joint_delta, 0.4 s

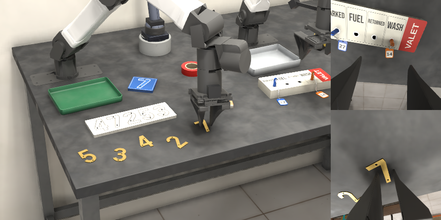R joints 32 43 69 57 101 45, 453 -52 863, 25 -6 -97, 23 97 0, 23. L joints 2 21 81 74 92 -2, 396 294 963, 6 3 -100, 7 100 4, 75. Camera 1457 -604 1599, -78 34 -52, 40 92 1

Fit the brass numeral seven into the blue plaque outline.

R500500499508502500477
